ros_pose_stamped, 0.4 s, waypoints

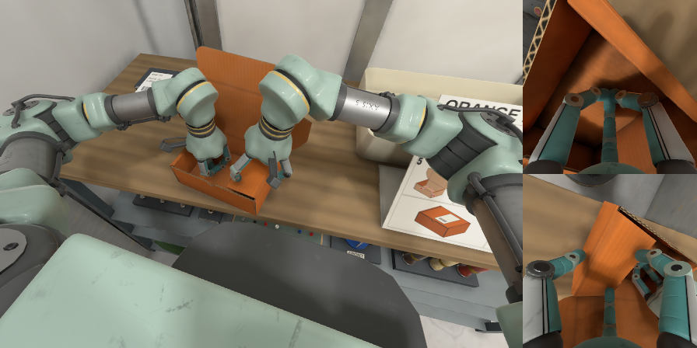R 389 136 926, 3 25 -97, 11 96 25, 80, tips 0 -48 147, 42 25 147, -42 24 146. L 400 264 854, 1 0 -100, 45 89 1, 0, tips 0 6 143, 6 -4 144, -6 -4 144. Base. Head 19 55. Camera 92 25 1363, 54 18 -82, 32 -95 0
right_pose: {position: {x: 0.3888, y: 0.1359, z: 0.9260}, orientation: {x: 0.057, y: 0.990, z: 0.128, w: 0.009}}
right_gripper: {position: 0.0802}
right_thumb: {thumb_x: 0.0000, thumb_y: -0.0476, thumb_z: 0.1469}
right_index: {index_x: 0.0418, index_y: 0.0253, index_z: 0.1465}
right_middle: {middle_x: -0.0416, middle_y: 0.0236, middle_z: 0.1462}
left_pose: {position: {x: 0.4000, y: 0.2637, z: 0.8544}, orientation: {x: 0.230, y: 0.973, z: 0.002, w: 0.004}}
left_gripper: {position: 0.0000}
left_thumb: {thumb_x: 0.0000, thumb_y: 0.0062, thumb_z: 0.1434}
left_index: {index_x: 0.0057, index_y: -0.0036, index_z: 0.1435}
left_middle: {middle_x: -0.0056, middle_y: -0.0037, middle_z: 0.1436}
base: {forward: 0.0000, left: 0.0000, turn_left: 0.000}
head: {pan: 0.325, tilt: 0.966}

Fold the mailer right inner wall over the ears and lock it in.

right_pose: {position: {x: 0.3884, y: 0.1344, z: 0.9181}, orientation: {x: 0.057, y: 0.990, z: 0.128, w: 0.008}}
right_gripper: {position: 0.0806}
right_index: {index_x: 0.0417, index_y: 0.0241, index_z: 0.1465}
right_middle: {middle_x: -0.0421, middle_y: 0.0247, middle_z: 0.1468}
left_pose: {position: {x: 0.3980, y: 0.2628, z: 0.8457}, orientation: {x: 0.230, y: 0.973, z: 0.000, w: -0.001}}
left_thumb: {thumb_x: 0.0000, thumb_y: -0.0027, thumb_z: 0.1394}
left_index: {index_x: -0.0053, index_y: 0.0034, index_z: 0.1365}
left_middle: {middle_x: 0.0054, middle_y: 0.0033, middle_z: 0.1366}
